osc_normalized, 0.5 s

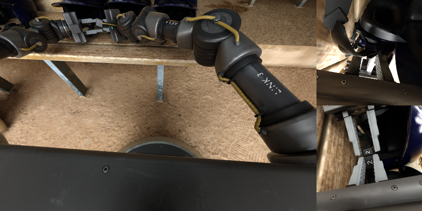R 710 300 56, 58 78 -24, 31 7 95, 18. L 704 332 56, 50 -86 -9, 30 7 95, 28. Head 4 59. Camera 118 5 323, 51 3 -86, 7 -100 0

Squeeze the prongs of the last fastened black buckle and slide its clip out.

[0.000, 0.001, 0.000, 0.000, 0.000, 0.000, 0.85, -0.011, -0.005, 0.001, 0.013, 0.002, 0.000, 1.00, 0.000, 0.000]
